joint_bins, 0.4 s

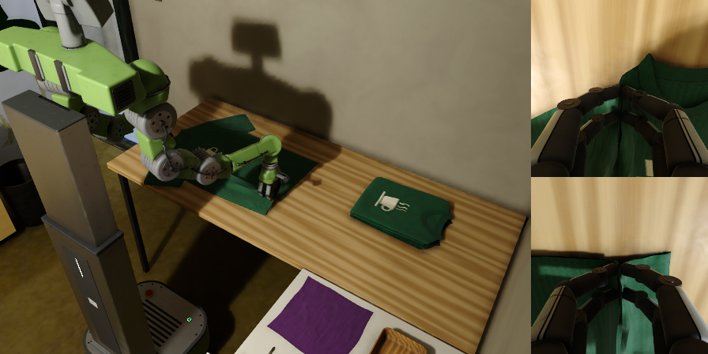R joints 14 4 39 44 147 105 -47, 525 -307 41, 0 0 -100, -100 0 0, 0, tips 18 -8 144, 18 8 144, -18 9 144, -18 -8 144. L joints 13 7 28 56 145 110 -48, 525 300 42, 0 0 -100, 100 0 0, 0, tips 18 9 144, 18 -8 143, -18 -8 144, -18 9 144. Torso joints 806. Base. Camera -651 -1101 1305, 63 44 -64, 57 -82 0

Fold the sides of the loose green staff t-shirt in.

130 102 163 152 115 161 110 0 128 128 128 128 128 128 128 128 128 128 128 128 130 105 159 154 112 163 108 0 128 128 128 128 128 128 128 128 128 128 128 128 128 128 128 128
